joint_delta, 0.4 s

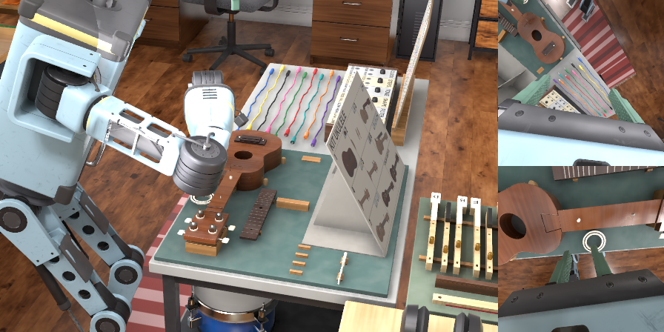R joints 93 25 -82 125 -106 99 102, 344 -59 903, 1 1 -100, -8 -100 -1, 37. L joints 151 58 -90 114 123 -110 87, 366 282 1210, 0 0 -100, -42 91 0, 110. Torso joints 438. Base. Camera 494 -1782 1878, -3 87 -49, 100 4 1

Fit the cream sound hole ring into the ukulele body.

R451562457537432462460500 B500500500
